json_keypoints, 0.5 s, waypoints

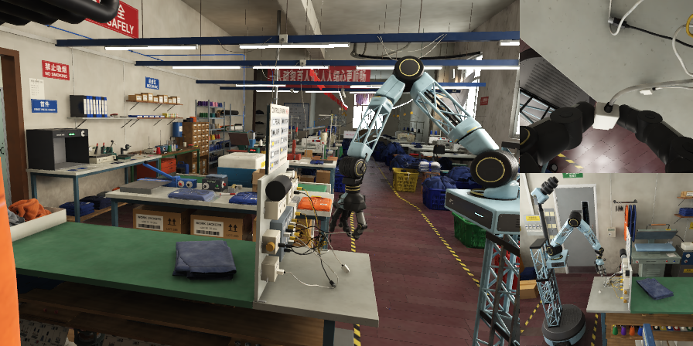R 549 -87 230, -7 -4 -100, 52 -86 0, 16, tips 0 -22 175, 30 95 176, 0 17 177, -30 107 171. Base. Camera 876 1412 702, 4 -99 -15, -100 -5 3
{"arm": {"points": [557.5, -81.9, 349.4, 539.3, -71.9, 229.9, 557.8, -102.5, 229.9], "thumb": [0.0, -22.0, 175.0], "index": [30.3, 94.9, 176.4], "middle": [0.0, 17.1, 176.9], "ring": [-30.3, 107.5, 170.7]}, "base": [0.0, 0.0, 0.000]}

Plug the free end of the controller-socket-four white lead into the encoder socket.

{"arm": {"points": [557.6, -81.8, 349.8, 543.2, -77.9, 230.3, 554.0, -95.8, 230.2], "thumb": [0.0, -0.5, 166.3], "index": [30.3, 94.9, 176.5], "middle": [0.0, -15.0, 160.9], "ring": [-30.3, 108.1, 170.5]}, "base": [0.2, 0.0, 0.001]}
